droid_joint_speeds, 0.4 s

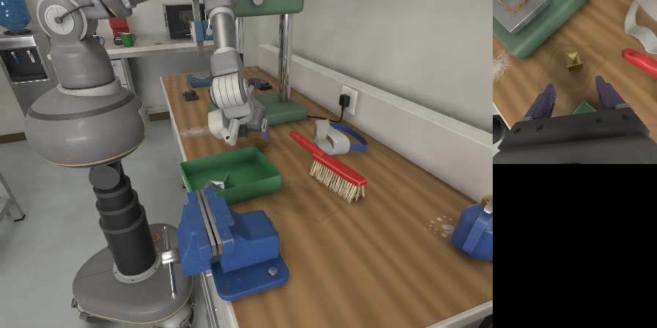R joints 11 70 -44 104 93 80 18, 449 -219 77, 39 51 -77, 79 -61 0, 76. Torso joints 204. Camera 204 -945 444, 25 82 -52, 95 -31 -3

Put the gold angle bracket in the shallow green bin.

[-0.05, 0.05, 0.06, -0.10, 0.00, -0.04, 0.02, 0.32, 0.000]
